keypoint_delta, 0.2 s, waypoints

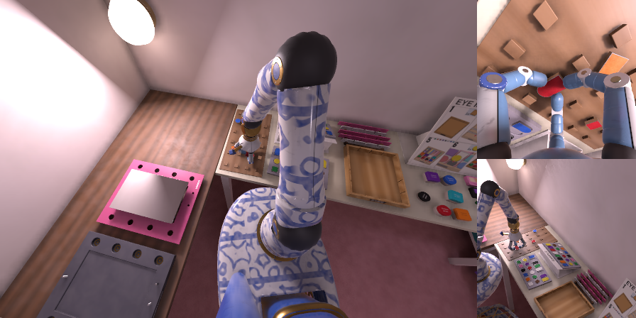R 46 707 418, 0 100 1, -14 -1 99, 25, tips 0 -23 132, 16 9 131, -17 11 132. Base. Camera 720, 0 87 49, 100 0 0

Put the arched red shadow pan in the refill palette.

R500499500498501515502501485t500503498i498499499m503497498 B500500501
